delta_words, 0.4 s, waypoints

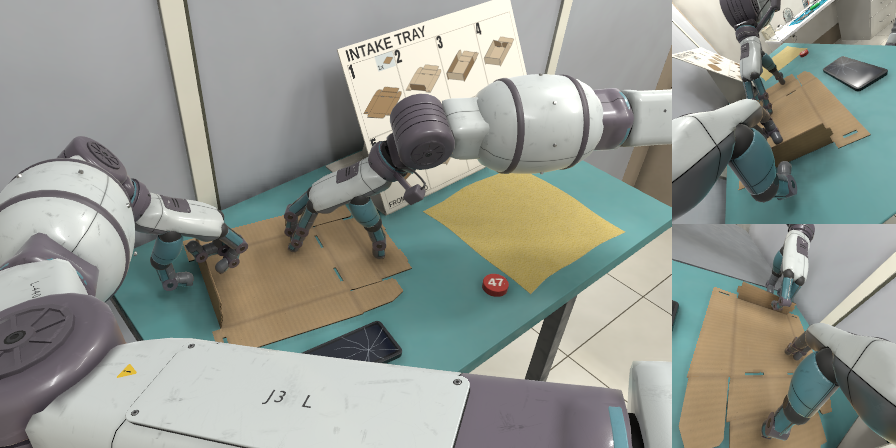R -2 689 756, -2 100 2, -99 -3 15, 119, tips 23 -12 151, 30 130 154, 6 131 154. L -208 681 675, 3 100 1, -88 3 -47, 19, tips 24 -30 133, 26 -86 135, 9 -55 90. Base. Camera 710, 0 65 76, 100 1 0

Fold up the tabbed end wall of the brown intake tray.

R down 12 tipaway 0 close 1t503502500i500500500m499502500 L left 2 down 8 tipnear 1 open 1t500500500i500500500m499500507 B500500500
